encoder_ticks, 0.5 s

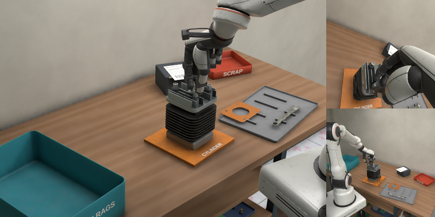R joints -38 -14 133 -55 49 64, 456 201 222, 0 2 -100, 98 -20 0, 12, tips 21 50 177, 34 83 178, 9 84 178, -14 59 83, -31 58 75. Torso joints 508. Base. Camera -661 964 904, 75 -44 -49, -49 -87 2
1618,1891,3565,1424,2605,2781,12,21,50,177,34,83,178,9,84,178,-14,59,83,-31,58,75,508,0,0,2048

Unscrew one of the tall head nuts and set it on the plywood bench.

1549,2123,3322,1334,3129,3141,13,21,50,177,34,83,179,9,84,178,-14,58,92,-30,57,82,508,0,0,2048
